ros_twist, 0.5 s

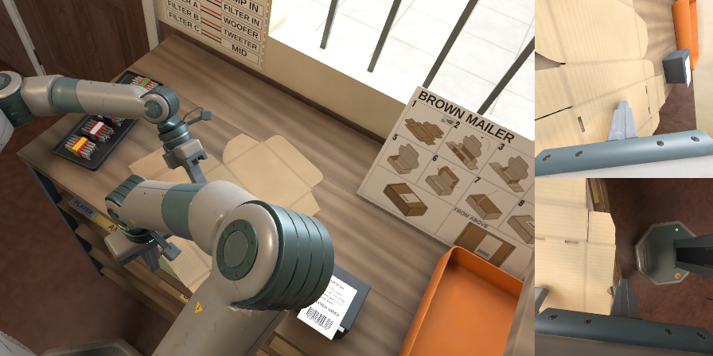R 392 -24 20, -1 0 -100, -96 28 1, 0. L 581 -30 16, -18 -69 -70, -20 -67 71, 0. Base. Camera 202 -348 888, 50 25 -83, 57 -82 10

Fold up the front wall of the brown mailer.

right_twist: {linear: {x: 0.018, y: 0.071, z: 0.000}, angular: {x: 0.02, y: 0.00, z: 0.19}}
right_gripper: {position: 0.000}
left_twist: {linear: {x: 0.017, y: 0.108, z: 0.000}, angular: {x: -0.01, y: 0.01, z: 0.20}}
left_gripper: {position: 0.000}
cmd_vel: {linear: {x: -0.017, y: 0.006}, angular: {z: -0.185}}
